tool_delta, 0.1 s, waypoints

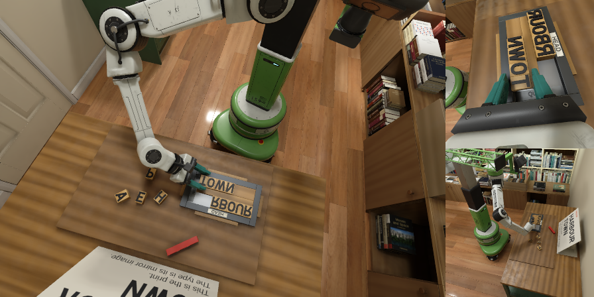R -29 746 206, 71 68 -19, -25 0 -97, 50. Base. Camera 794, 5 91 41, 100 -6 0

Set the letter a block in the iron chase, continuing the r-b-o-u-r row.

R511502484499500499500 B500500500
